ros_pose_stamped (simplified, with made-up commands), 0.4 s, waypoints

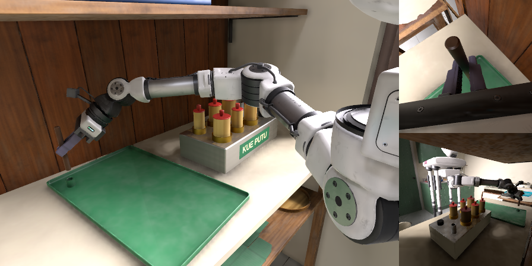R 869 291 120, 21 76 -61, 97 -26 0, 13. Base. Camera 154 345 420, 75 -53 -40, -59 -81 -3
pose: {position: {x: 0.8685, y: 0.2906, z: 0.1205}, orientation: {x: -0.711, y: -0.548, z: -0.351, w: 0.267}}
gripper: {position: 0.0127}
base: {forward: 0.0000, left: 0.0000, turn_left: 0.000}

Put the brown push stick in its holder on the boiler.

pose: {position: {x: 0.7889, y: 0.1733, z: 0.1741}, orientation: {x: -0.747, y: -0.498, z: -0.367, w: 0.244}}
gripper: {position: 0.0000}
